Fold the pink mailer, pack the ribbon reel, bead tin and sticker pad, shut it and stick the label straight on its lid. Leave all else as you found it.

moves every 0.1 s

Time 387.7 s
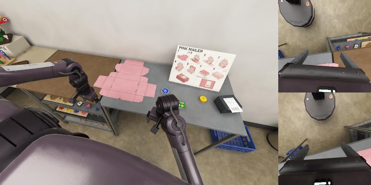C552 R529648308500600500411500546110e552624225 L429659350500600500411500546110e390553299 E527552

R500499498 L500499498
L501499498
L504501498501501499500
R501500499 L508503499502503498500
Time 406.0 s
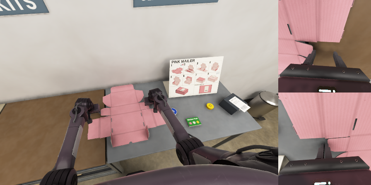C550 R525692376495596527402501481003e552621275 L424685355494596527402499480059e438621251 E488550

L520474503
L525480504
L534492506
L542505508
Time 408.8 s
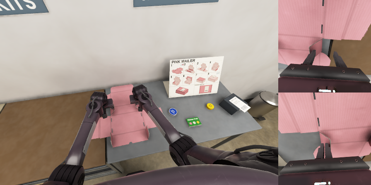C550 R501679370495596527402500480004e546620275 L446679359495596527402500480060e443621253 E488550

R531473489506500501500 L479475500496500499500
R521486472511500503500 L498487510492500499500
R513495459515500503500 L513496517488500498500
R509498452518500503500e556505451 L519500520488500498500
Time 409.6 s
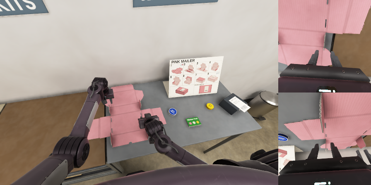C550 R512671338487575565402500480040e585621243 L447673368498600507402499480040e446608273 E488550

R506500446519500504500
R506499450518500503500
R504499467512500502500
R502499487506500501500
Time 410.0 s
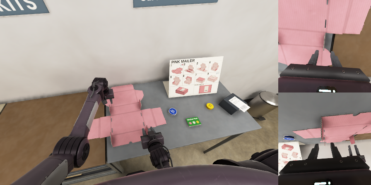C550 R515670319483557580402499480040e594616232 L448673368498600507402500480040e446608274 E488550

hold
R500501499
hold
hold
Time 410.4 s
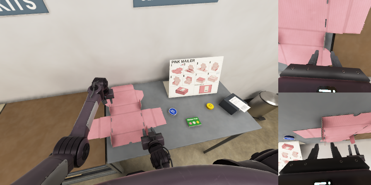C550 R515670318483556581402500480040e594615231 L448674368498600507402500480040e446608274 E488550

hold
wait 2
L499499499
hold
L499499498
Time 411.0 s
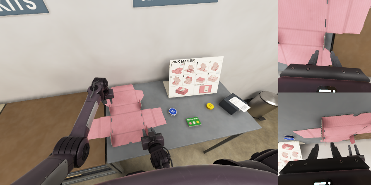C550 R515670318483556581402500480040e594615232 L447673368498600507402500480040e446608274 E488550

hold
hold
R501508499 L501508499
R502517499500500500469 L502518499500500500468
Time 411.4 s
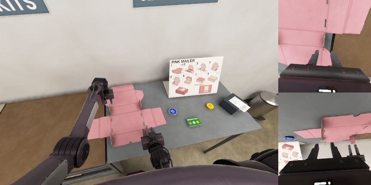C550 R515672319483556581402500480040e594615232 L447675368498600507402500480040e446608274 E488550

R503520500 L503521499
R503518500 L503518499
R501511499 L502511498
R500503499 L500503498
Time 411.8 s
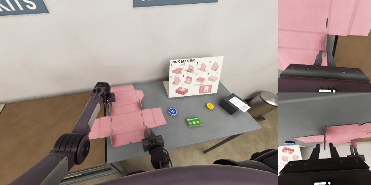C550 R516679319483556581402500480025e593616232 L449683368498600507402499480008e446606276 E488550

hold
hold
hold
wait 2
R500499499500500500497 L500499499500500500497
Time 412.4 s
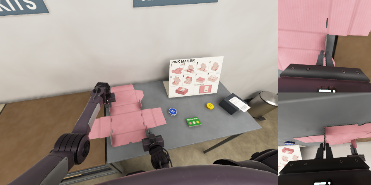C550 R516679319483556581402500480007e593616232 L449683368498600507402500480007e446606276 E488550

hold
L500499498
hold
hold
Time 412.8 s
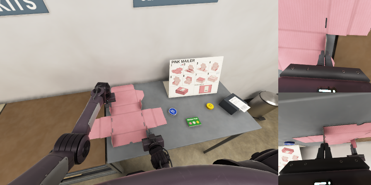C550 R516679319483556581402499480003e593616232 L449683368498600507402500480003e447606276 E488550

hold
R499499500496501498497 L498498498502500500500
R496497504489501497500 L497496497506500501500
R495495506483500496500 L498494496509500502500
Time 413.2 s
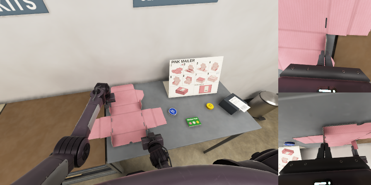C550 R516679320485562577402500481002e592617233 L448682368498599511402500480003e446609273 E488550

R496495507482500496504 L499494494510500503500
R497496508482500497500 L500494494512500503500
R498496509482500497500 L501494493513500502500
R497496510482500496500 L502493492513500502500
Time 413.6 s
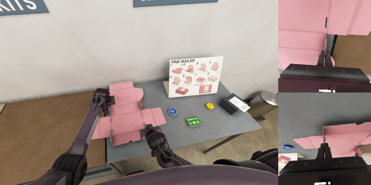C550 R515677323488579560402500480002e589619237 L448680366494596526402499480003e444618260 E488550

R497497510482500496500 L502493492513501502500
R497498511483501497500 L502494492513501502500
R497498511483501497500 L502495491513501502500e486508475
R496499510483501497500 L503495491513501502500
